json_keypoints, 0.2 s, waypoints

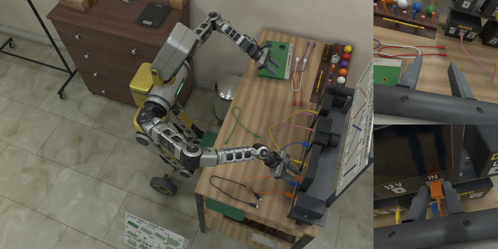R 732 -210 989, 82 -2 -57, -2 -100 0, 28. L 513 347 1006, 82 -2 -57, -2 -100 0, 45. Base. Camera 582 -847 2292, -26 47 -84, 93 37 -7
{"right": {"points": [633.2, -208.5, 1057.7, 732.1, -186.6, 989.1, 731.1, -234.4, 989.1]}, "left": {"points": [414.2, 349.5, 1074.0, 512.2, 315.0, 1005.8, 513.6, 379.8, 1005.8]}, "base": [0.0, 0.0, 0.000]}

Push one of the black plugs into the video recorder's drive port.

{"right": {"points": [611.6, -207.4, 1074.9, 711.0, -166.4, 1005.8, 708.4, -254.2, 1005.8]}, "left": {"points": [413.9, 349.5, 1074.2, 512.0, 315.0, 1006.0, 513.4, 379.8, 1006.0]}}
